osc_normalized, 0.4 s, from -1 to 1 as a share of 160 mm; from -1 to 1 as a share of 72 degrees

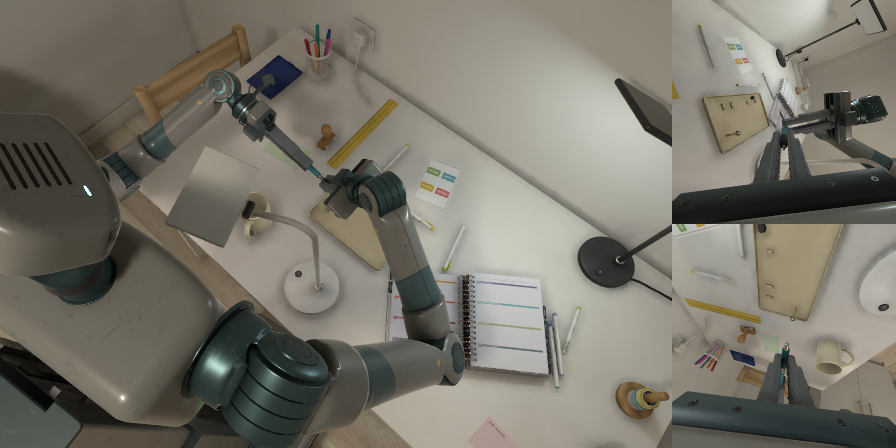R 518 -29 192, 24 62 -75, -97 16 -18, 12. L 527 39 209, -9 -92 -38, -20 -35 91, 12. Base. Camera 61 -329 1120, 37 22 -90, 53 -85 1

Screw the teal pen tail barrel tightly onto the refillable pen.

[0.024, 0.002, -0.011, 0.000, 0.000, 0.000, 0.87, 0.000, 0.000, 0.000, 0.000, 0.000, 0.000, 1.00, 0.000, 0.000, 0.000]
